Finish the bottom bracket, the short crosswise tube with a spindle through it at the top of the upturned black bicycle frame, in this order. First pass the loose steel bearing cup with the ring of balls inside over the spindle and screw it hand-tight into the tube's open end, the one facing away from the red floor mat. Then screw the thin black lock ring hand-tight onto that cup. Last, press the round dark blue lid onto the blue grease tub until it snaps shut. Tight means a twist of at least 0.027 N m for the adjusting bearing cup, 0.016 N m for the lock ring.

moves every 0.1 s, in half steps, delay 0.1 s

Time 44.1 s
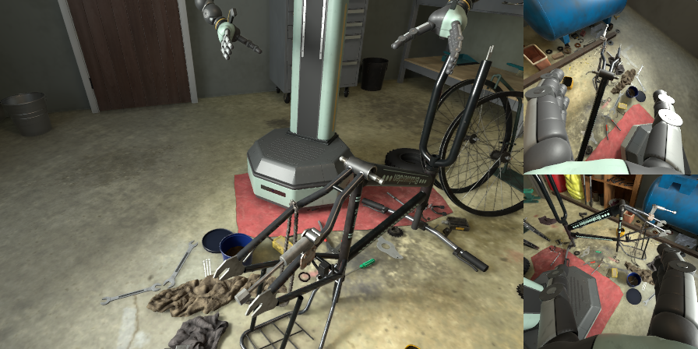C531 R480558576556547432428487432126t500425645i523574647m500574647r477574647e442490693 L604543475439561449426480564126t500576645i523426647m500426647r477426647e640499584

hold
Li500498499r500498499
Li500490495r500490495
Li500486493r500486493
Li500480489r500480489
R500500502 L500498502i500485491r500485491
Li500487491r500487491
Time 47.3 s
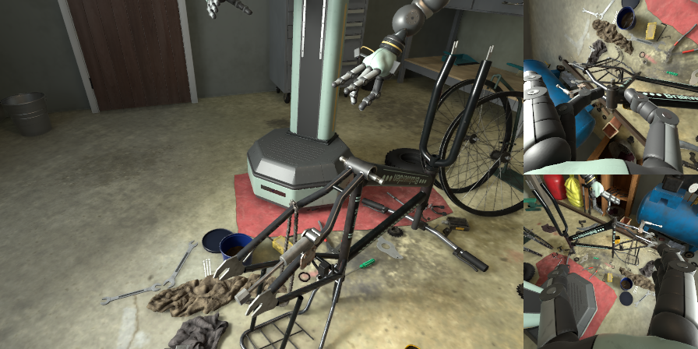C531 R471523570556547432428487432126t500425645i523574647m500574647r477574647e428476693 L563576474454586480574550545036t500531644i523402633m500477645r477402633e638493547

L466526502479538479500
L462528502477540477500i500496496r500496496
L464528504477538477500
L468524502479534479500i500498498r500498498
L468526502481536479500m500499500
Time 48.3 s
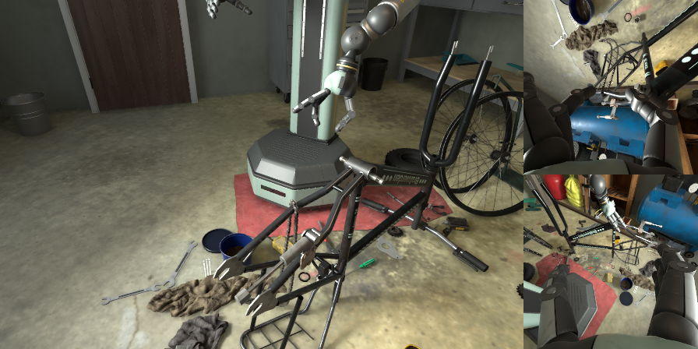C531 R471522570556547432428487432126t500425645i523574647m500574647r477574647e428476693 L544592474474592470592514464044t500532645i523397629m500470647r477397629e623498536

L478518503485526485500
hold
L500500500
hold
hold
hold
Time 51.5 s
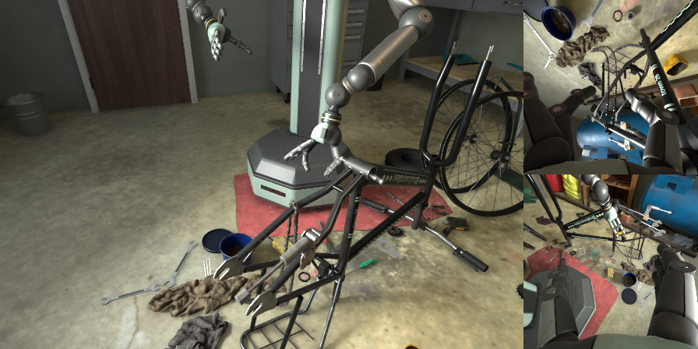C531 R471560570556547432428487432126t500425645i523574647m500574647r477574647e428513693 L541632474477591467588506453044t500532645i523397629m500470647r477397629e619535535

R502536500e500540500 L502536500e500538500
R502538500e500540500 L500538500e500540500
R500542502e500542500 L500542500e498542500
R500540502e500540500 L500540500e500540500
R502540502e500540500 L500540502e500540500
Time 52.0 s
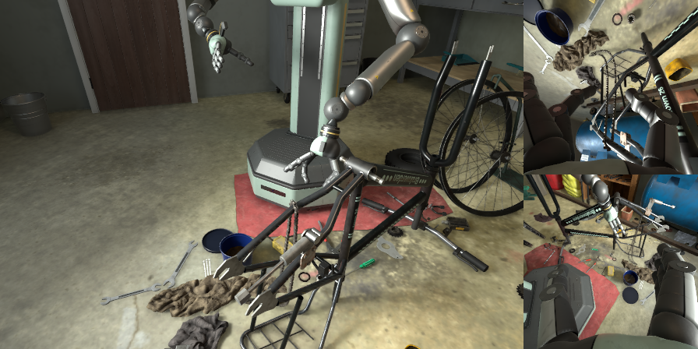C531 R471571570556547432428487432126t500425645i523574647m500574647r477574647e429524693 L541643474477591467588506453044t500532645i523397629m500470647r477397629e619546535

R502538500e500540500 L500538502e500540500
R500540500e500542500 L502538500e500540500
R500536500e500540500 L502536500e500540500
R502538502e500540500 L500538500e500540500
R502538502e500540500 L500538502e500540500
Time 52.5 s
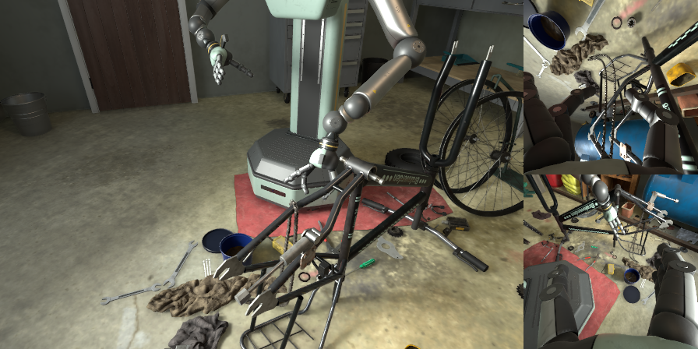C531 R471582570556547432428487432126t500425645i523574647m500574647r477574647e429535693 L541654474477591467588506453044t500532645i523397629m500470647r477397629e619557535

R500540500e500540500 L500540500e500540500
R500540500e500540500 L502540500e500540500
R502536500e500538500 L500536500e500540500
R502538502e500540500 L500538500e500540500
R500542502e500542500 L500542502e500542500
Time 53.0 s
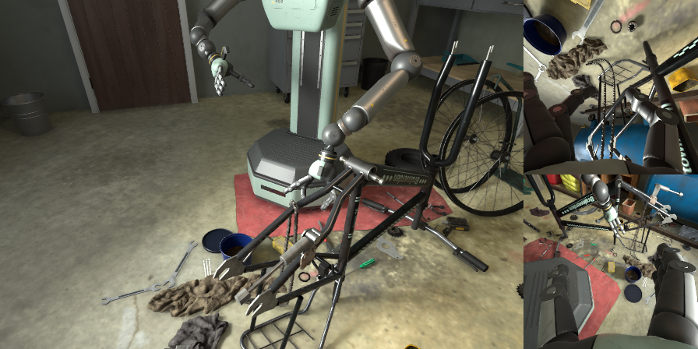C531 R471593570556547432428487432126t500425645i523574647m500574647r477574647e428546693 L541665474477591467588506453044t500532645i523397629m500470647r477397629e619568535

R500542500e500542500 L500540500e500542500
R500540500e500542500 L500540500e500542500
R502538502e500540500 L500540500e500540500
R502536502e500538500 L502536502e502538500
R500538500e500540500 L502538500e502540500
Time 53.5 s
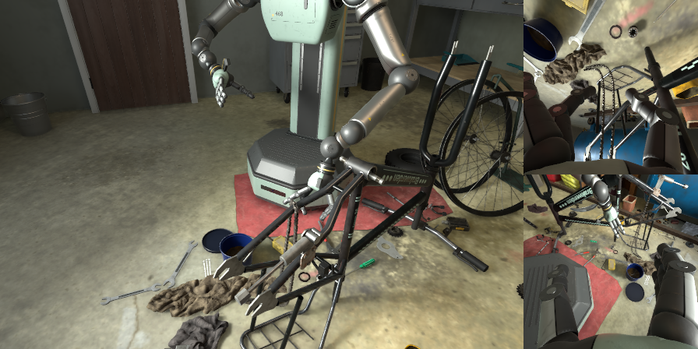C531 R471604570556547432428487432126t500425645i523574647m500574647r477574647e428557693 L541676474477591467588506453044t500532645i523397629m500470647r477397629e619579535

R500540500e500542500 L500540500e500542500
R500542500e500542500 L500542500e498542500
R502540502e500540500 L500538502e500540500
R502538502e500540500 L500536500e500540500
R502538502e500540500 L500538500e502540500
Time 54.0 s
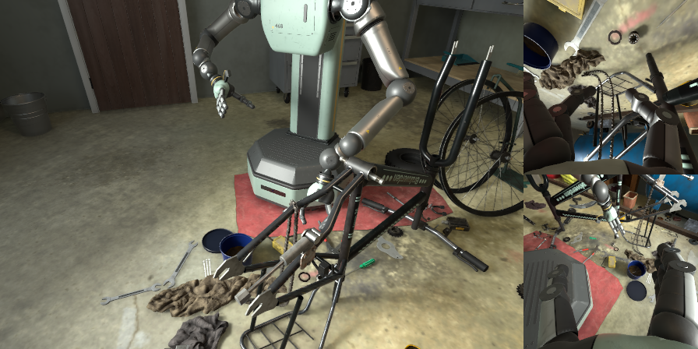C531 R471614570556547432428487432126t500425645i523574647m500574647r477574647e428565693 L541686474477591467588506453044t500532645i523397629m500470647r477397629e619588535

R500532500e498538500 L500534500e502538498
R500526500e496534500 L500526500e504536498
R500522500e496526500 L500520500e504528500
R500514500e498516500 L502514502e502518500
R500508502 L502508500
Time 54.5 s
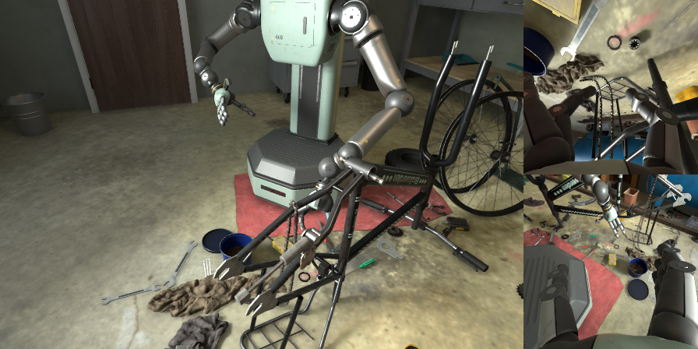C531 R471622570556547432428487432126t500425645i523574647m500574647r477574647e428576693 L541694474477591467588505453044t500532645i523397629m500470647r477397629e620599535

R502504502
hold
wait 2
R500502500 L500502500
R500514500e500516500 L500514500e500516500
R500530502e500532500 L500530500e500532500
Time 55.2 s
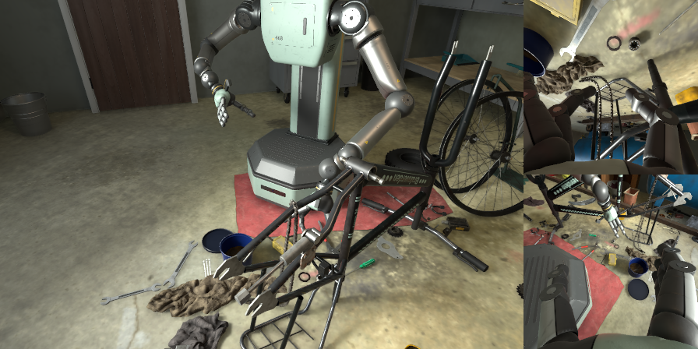C531 R471622570556547432428487432126t500425645i523574647m500574647r477574647e428577693 L541695474477591467588505453044t500532645i523397629m500470647r477397629e620600535

R500544502e502544500 L500544502e500542500
R502552500e504548498 L500550500e496546502
R502550500e502546498 L500550500e496544502
R500540500e500540500 L500540500e500540500
R500536500e500540500 L500536500e500540500
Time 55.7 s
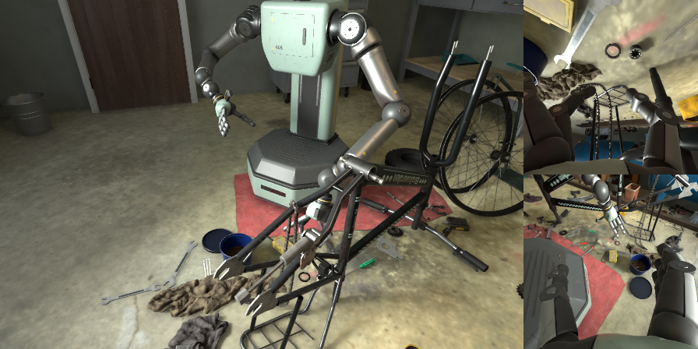C531 R471634570556547432428487432126t500425645i523574647m500574647r477574647e428587693 L541706474477591467588506453044t500532645i523397629m500470647r477397629e619610535

R500538500e500540500 L500538500e500540500
R500538500e500540500 L500540502e500540500
R502532502e498536502 L500532500e504538498
R502516502e496526502 L500516500e506528498
Re498510500
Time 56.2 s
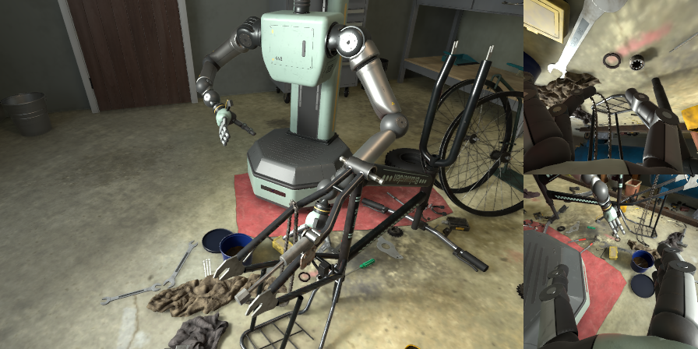C531 R471645570556547432428487432126t500425645i523574647m500574647r477574647e428599694 L541717474477591467588505453044t500532645i523397629m500470647r477397629e620622535

R500500500
hold
hold
L502502500498500500500
L508514494494500502500
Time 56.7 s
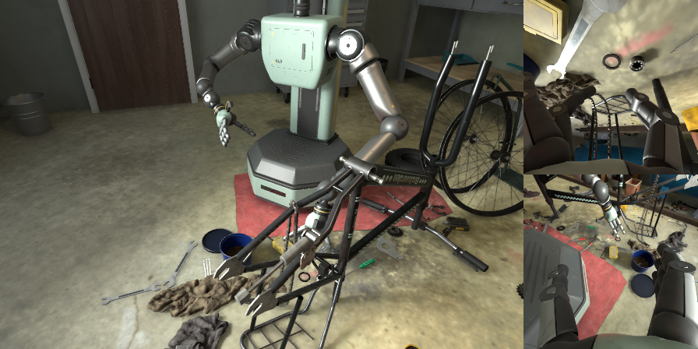C531 R471645570556547432428487432126t500425645i523574647m500574647r477574647e428599693 L541717474477591467588505453044t500532645i523397629m500470647r477397629e620622535

L517528487490500505500
L525544477483500509500
L532556472477498513500
L532558472477498513500
L532554474477500511500
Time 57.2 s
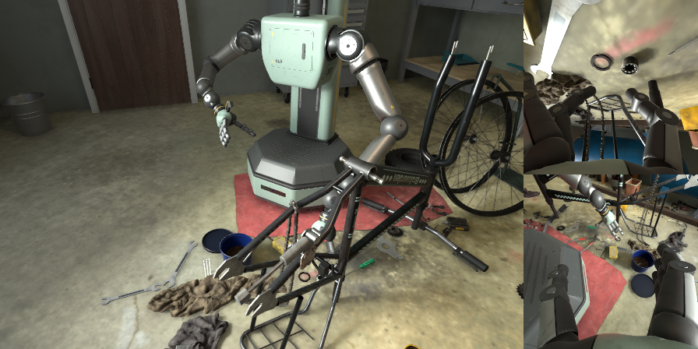C531 R471645570556547432428487432126t500425645i523574647m500574647r477574647e428599693 L547728468471584454588506453044t500532645i523397629m500470647r477397629e619624539

L525542479481500509500
L517526489488500505500
L508512492
hold
L500500500
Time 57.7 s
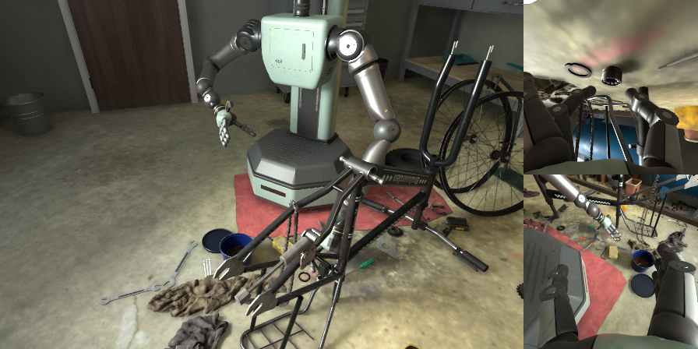C531 R471645570556547432428487432126t500425645i523574647m500574647r477574647e428599693 L551736464466577445588505453044t500532645i523397629m500470647r477397629e616627541

hold
L500502500t500499500m500502500
L500510502t500497499m500505499
L500520502t500490498i500504504m500515496r500504504
L500524504t500499500i500500501m500502500r500500501
L500522502m500496501
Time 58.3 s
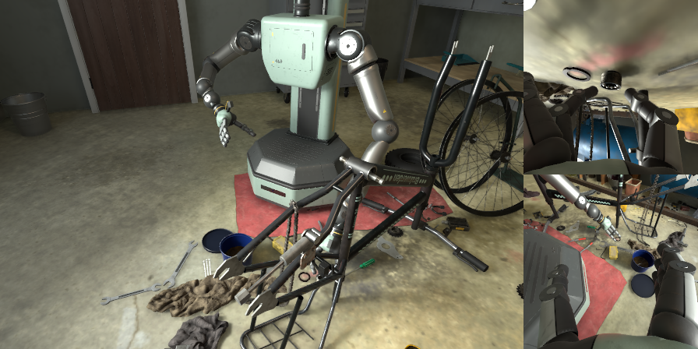C531 R471645570556547432428487432126t500425645i523574647m500574647r477574647e428599693 L551738464466577445588505453036t500529644i523398629m500476645r477398629e614628541

L500514500t500503501i500499499r500499499
L498504500
Li500498498r500498498
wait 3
Lt500497500i500498498m500503500r500498498
Lt500496500m500504500
Lt500496500m500504500
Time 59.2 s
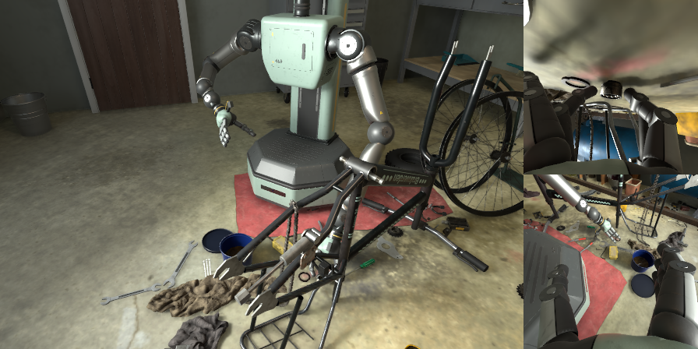C531 R471645570556547432428487432126t500425645i523574647m500574647r477574647e428599693 L551742465466577445588505453037t500528645i523399631m500473646r477399631e611630541

Lt500496500m500504500
Lt500496500m500504500
Lt500499500m500501500
Lt500494498i500499499m500510497r500499499
Lt500488496i500502502m500519493r500502502
Li500506505m500517494r500506505
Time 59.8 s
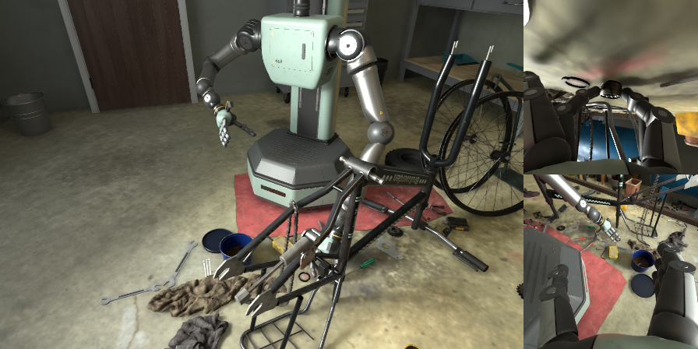C531 R471645570556547432428487432126t500425645i523574647m500574647r477574647e428599693 L551742465466577445588505453027t500524644i523401632m500479646r477401632e611630541

Lt500488496i500507506m500517494r500507506
Lt500487496i500507505m500517494r500507505
Li500506504m500518494r500506504
Li500504503r500504503
R500496502 L500494500t500487496i500505503m500519493r500505503
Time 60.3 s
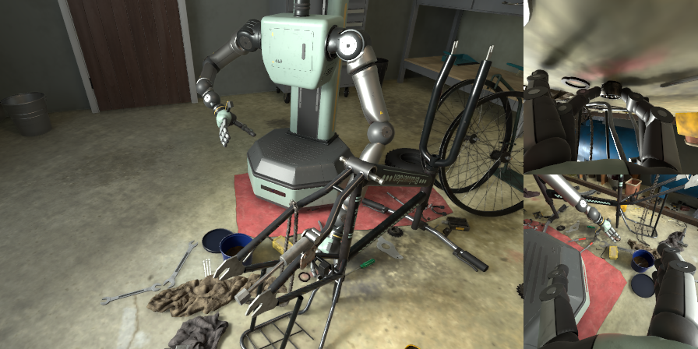C531 R471645570556547432428487432126t500425645i523574647m500574647r477574647e428599693 L551742465466577445588505453026t500523644i523410639m500479646r477410639e611630541

R500484502e498486500 L500484500m500520493e502486500
R500468500e500470500 L502470500t500486495i500502501m500521492r500502501e500470500
R502456500e500458500 L500456500i500503501r500503501e502458500
R502446500e496452500 L500444500i500503502r500503502e510454501
R500452500e498454500 L500450500i500504502r500504502e506456500
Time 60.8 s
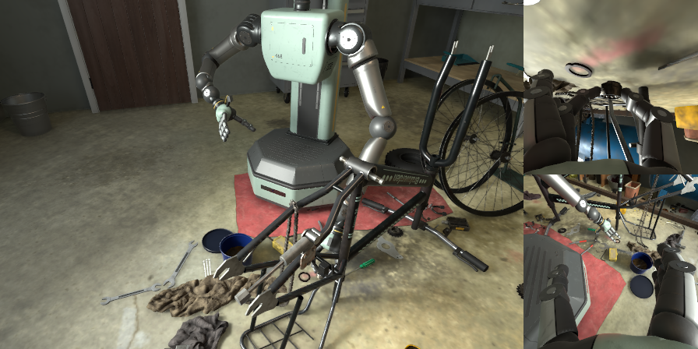C531 R471636570556547432428487432126t500425645i523574647m500574647r477574647e427590694 L551732465466577445588505453026t500523644i523416642m500479646r477416642e612621541

R500456500e500458500 L500456500i500504502r500504502e500458500
R500458500e502460500 L498458502500500502500i500502501r500502501e500460500
R502456502e500460500 L500456500i500502501r500502501e500460500
R502460502e500460500 L500460500e498460500
R500460500e500460500 L500460500e498460500
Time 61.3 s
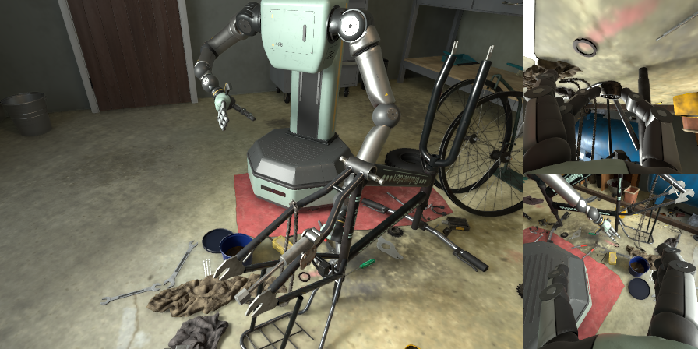C531 R471625570556547432428487432126t500425645i523574647m500574647r477574647e427581694 L551722464466576445588505453026t500523644i523419644m500479646r477419644e613612542

R500464500e502462500 L500462500e494460500
R500474500e504468498 L500472500e486466499
hold
hold
R502498502
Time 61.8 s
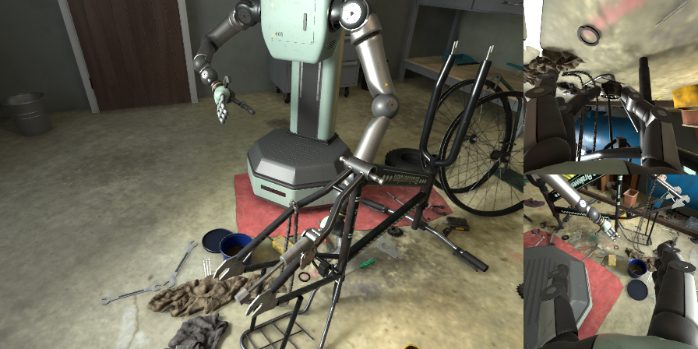C531 R471619570556547432428487432126t500425645i523574647m500574647r477574647e428573693 L551715465466576445588505453026t500523644i523420644m500479646r477420644e611604541

hold
hold
hold
R500494500 L500492500
R500486500e500486500 L500484500e500486500
R500476502e502476500 L500474500e496474500
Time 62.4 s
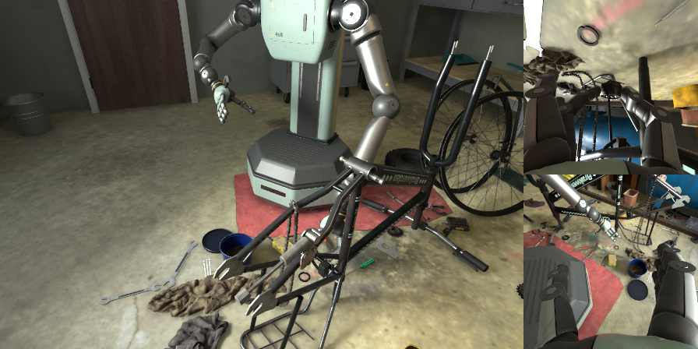C531 R471617570556547432428487432126t500425645i523574647m500574647r477574647e428571693 L551714465466576445588505453026t500523644i523420644m500479646r477420644e611602541

R502466502e502466500 L500466500e494466500
R502460500e500462500 L500460502e498462500
R500452500e498456500 L500452500e504456500
R500446502e496452500 L500444500e510454499
R500446502e498452500 L500446500e510454499
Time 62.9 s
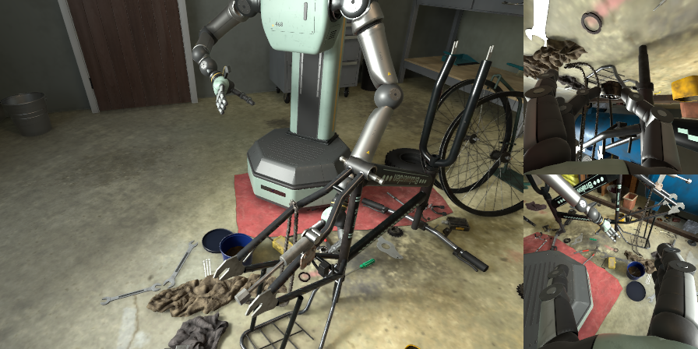C531 R471607570556547432428487432126t500425645i523574647m500574647r477574647e428563693 L551704464466576445588505453026t500523644i523420644m500479646r477420644e611594542

R502454500e500458500 L500454500e502458500
R502458500e500460500 L500458500e498460500
R500460500e500460500 L500460500e496460500
R500460500e500460500 L502460502e498460500
R502456500e500460500 L500456502e500458500
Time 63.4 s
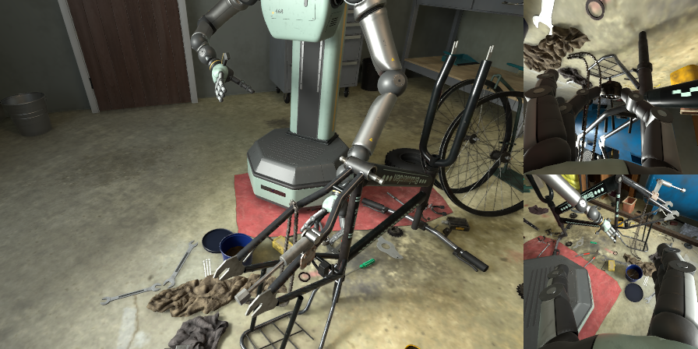C531 R471594570556547432428487432126t500425645i523574647m500574647r477574647e427548694 L551690465466576445588505453026t500523644i523420644m500479646r477420644e613580542

R502454502e500458500 L500454500e502458500
R500458502e500458500 L500458500e498460500
R500462502e500462500 L502462500e496460500
R500458500e500460500 L500458500e498458498
R502456500e500458500 L500456500e500458498
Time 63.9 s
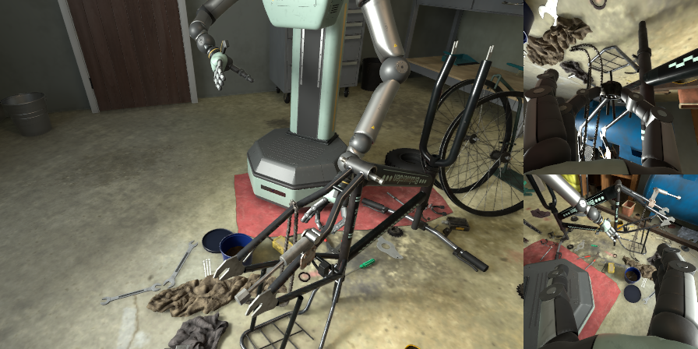C531 R471582570556547432428487432126t500425645i523574647m500574647r477574647e427537694 L551679465466576445588505453026t500523644i523420644m500479646r477420644e613568541

R502460500e500460500 L500458500e498460500
R502460502e500460500 L500458500e498460500
R500458502e500458500 L500456500e498458500
R500456502e500458500 L502456502e500458500
R502456500e500458500 L500456502e500458500
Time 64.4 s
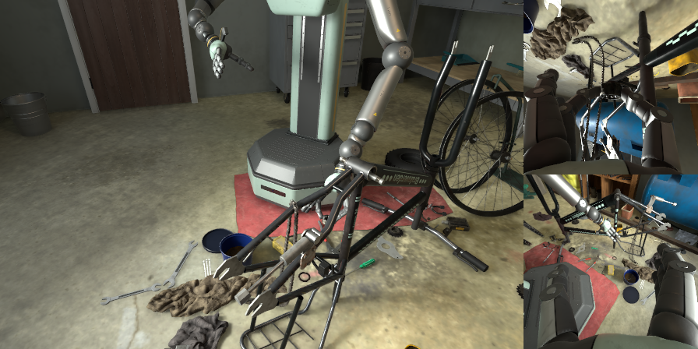C531 R471572570556547432428487432126t500425645i523574647m500574647r477574647e427528694 L551669464466576445588505453026t500523644i523420644m500479646r477420644e612559541

R502458500e500460500 L500458500e498460500
R500458500e500460500 L500458500e498460500
R500458502e500460500 L500458500e500458500
R502458502e500460500 L500458502e500460500
R502462502e502462500 L500462500e494460500
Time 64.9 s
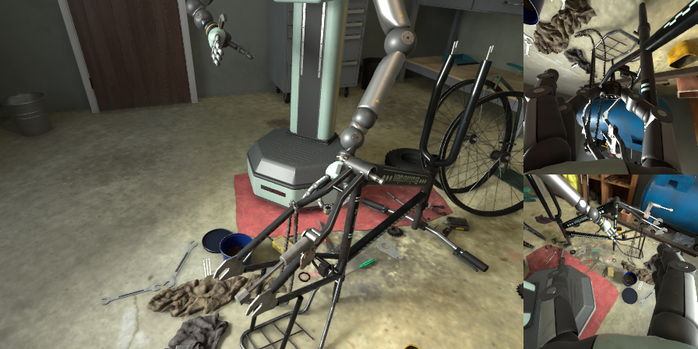C531 R471559570556547432428487432126t500425645i523574647m500574647r477574647e427514694 L551656465466576445588505453026t500523644i523420644m500479646r477420644e613545542

R500474500e504468498 L502474500e486466499
R500482500e502478498 L500482500e488478499
L500492502
hold
hold
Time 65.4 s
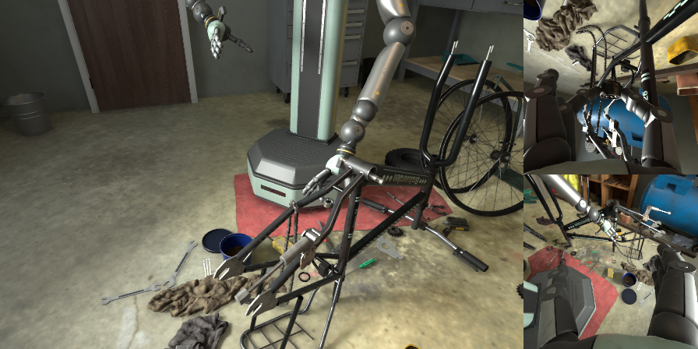C531 R471556570556547432428487432126t500425645i523574647m500574647r477574647e428510693 L551652465466576445588505453026t500523644i523420644m500479646r477420644e611541542

hold
hold
L498470506498502498500
L493444514498506494500
L489432521497518484500
L486432529496530472500
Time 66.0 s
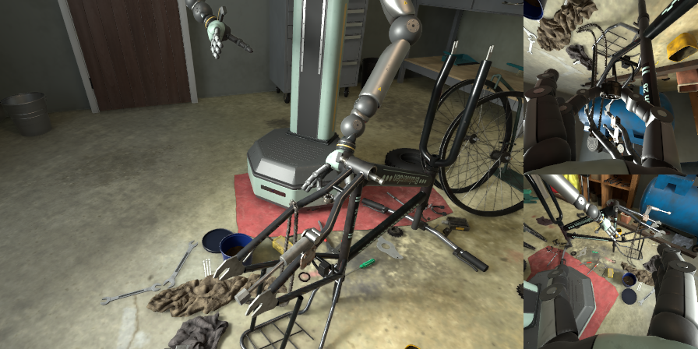C531 R471556570556547432428487432126t500425645i523574647m500574647r477574647e428509693 L550645467467577446586501449026t500523644i523420644m500479646r477420644e620536541

L488438531494536464500
L490446531492540461500t500484495m500524491r500501500
L492450530492542459500
L492452528492540459500t500484494r500501500
L493450524492540459500r500502500
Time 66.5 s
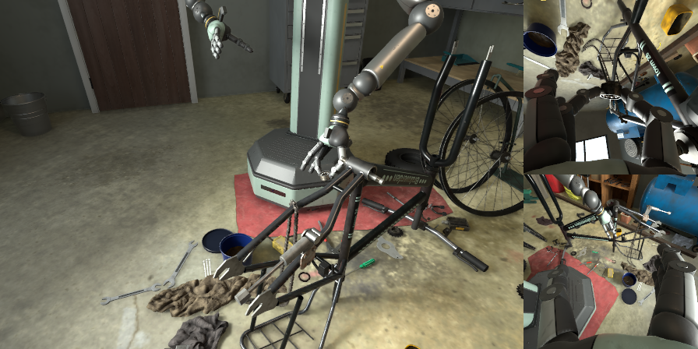C531 R471556570556547432428487432126t500425645i523574647m500574647r477574647e428509693 L548631474475583451562474426026t500522644i523420644m500479646r477421645e627528535

L491448519495540458500
L491448513497538456500
L491446510497536456500
L492446506497534454500
L492446502497532454500
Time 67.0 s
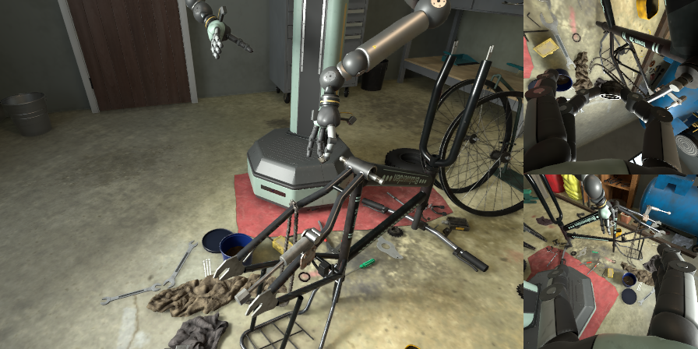C531 R471556570556547432428487432126t500425645i523574647m500574647r477574647e428509693 L546616479494588452511453412025t500522644i523420644m500479646r477423645e624523526

L490442495497532452500
L492442492499530450500
L493440486499530450500
L497446482499530450500e412580561
L506452474499528450500e430562560
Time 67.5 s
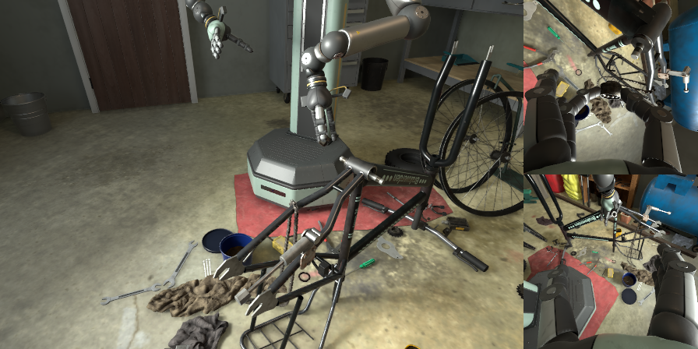C531 R471556570556547432428487432126t500425645i523574647m500574647r477574647e428509693 L544601477516584449467455417025t500522644i523420644m500479646r477423645e611532528

L518460469503526448500e452532529
L531470450505526450500e475498486
L542484432507524454500e491476455
L553498421508520462500e498460438
L555508423510514471500e500448432
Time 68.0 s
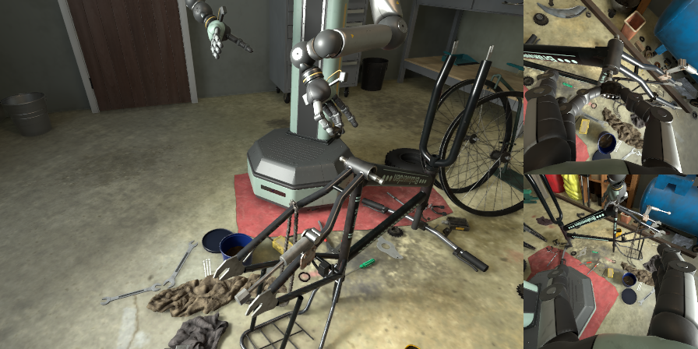C531 R471556570556547432428487432126t500425645i523574647m500574647r477574647e428509693 L550591464538573444431482430025t500522644i523420644m500479646r477423645e600538531

L544510439509510481500e501452444
L531506458507506486500e500464460
L517502479502504492500e499480478
hold
L502498502t500490497i500501500m500517494r500500501
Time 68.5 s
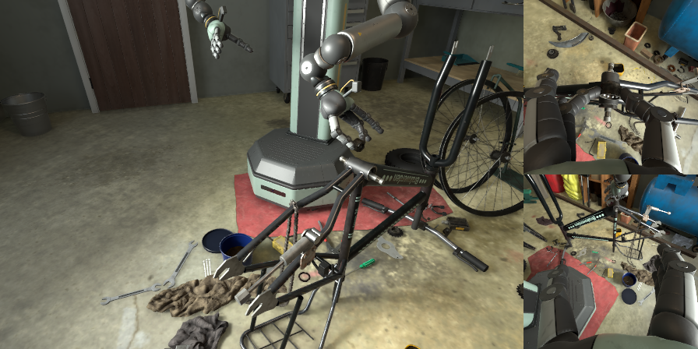C531 R471556570556547432428487432126t500425645i523574647m500574647r477574647e428509694 L561593449547569444423500436025t500522644i523420644m500479646r477423645e600527518

Lt500495499m500511497
Li500501500
Li500502501
L500498502t500493498
hold
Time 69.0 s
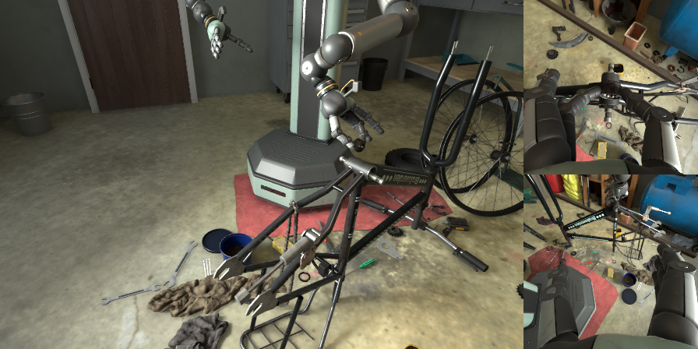C531 R471556570556547432428487432126t500425645i523574647m500574647r477574647e428509694 L561593449546569444423500436027t500523645i523423646m500479646r477423646e600527518

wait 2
L515502485
L532506464m500512496
L550510441t500491497m500513495
L558516431502500502500t500488496i500499499m500518493r500499499
L562526428t500481493i500498499m500528488r500498499
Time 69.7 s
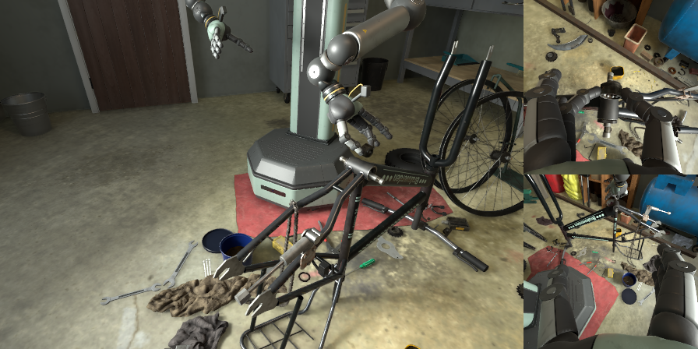C531 R471556570556547432428487432126t500425645i523574647m500574647r477574647e428509694 L567595442547569444423500436027t500523645i523423646m500479646r477423646e603520513

L556538435t500476489m500535482
L545538449t500473488i500499500m500538479r500499500
L528530468t500471486i500501500m500541476r500501500
L513516485m500541475
Lt500471486m500542475
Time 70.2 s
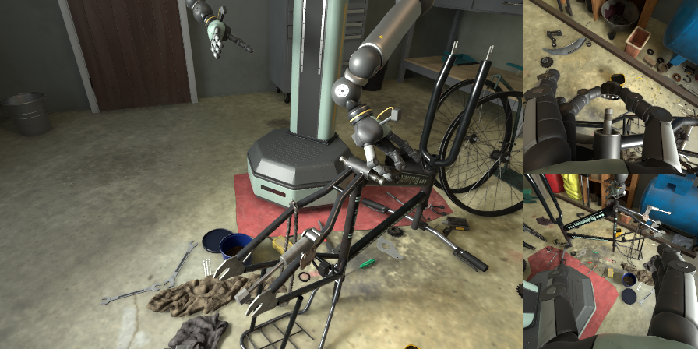C531 R471556570556547432428487432126t500425645i523574647m500574647r477574647e428509694 L580604426547570445424500435023t500521644i523422645m500480646r477422645e603512507

Lt500474488m500539478
Lt500479492i500503501m500532485r500502501
L500502502498500500500t500485495i500504502m500524491r500504502
L493520510494496496500t500487496i500502501m500521492r500502501
L487536517490492491500
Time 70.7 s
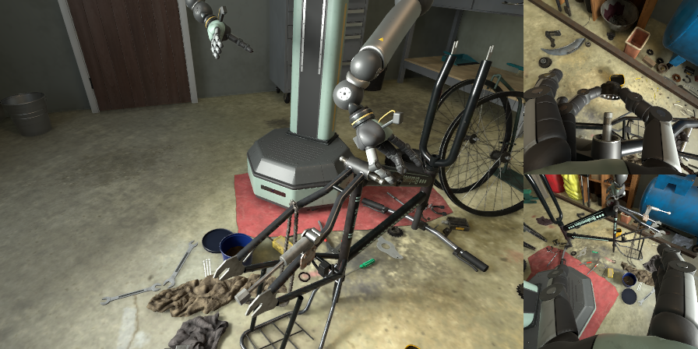C531 R471556570556547432428487432126t500425645i523574647m500574647r477574647e428509694 L580606426548568444424500435024t500522644i523425646m500480646r477425646e601514507

L485536519490494491500t500485495i500498499m500523491r500498499
L487522515494496496500t500486495m500521492
R502498502 L493510510496498498500i500498499
hold
hold
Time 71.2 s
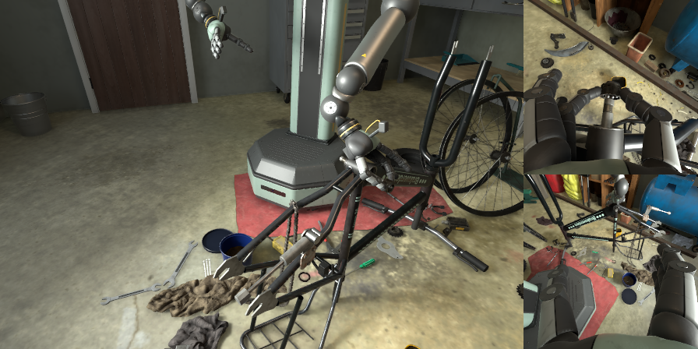C531 R471556570556547432428487432126t500425645i523574647m500574647r477574647e428509694 L577612429553563443427500432024t500522644i523423645m500480646r477423645e595518509

L500498502
hold
L500498506
L500496508
L497496510
L496496508
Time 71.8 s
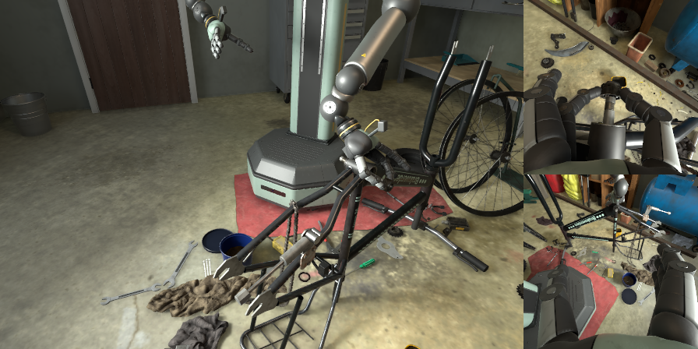C531 R471556570556547432428487432126t500425645i523574647m500574647r477574647e428509694 L577611430552563443426500432024t500522644i523423645m500480646r477423645e596518509

L496500506
L498504504
L500506502504500502500
L498504504508500506500
L498502506512500509500t500483494i500499500m500526489r500499500
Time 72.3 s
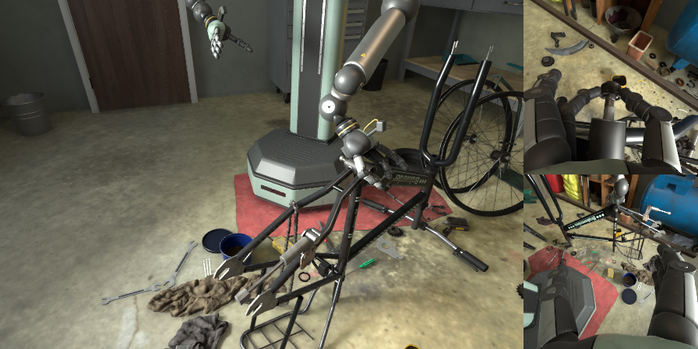C531 R471556570556547432428487432126t500425645i523574647m500574647r477574647e428509694 L576612431551565444427500432024t500522644i523423645m500480646r477423645e596518509

L498500506512500509500t500480492m500530486
L498500506510502507500t500477490m500534483
Lt500474489m500537480
Lt500472486m500540476
Lt500470485m500542474
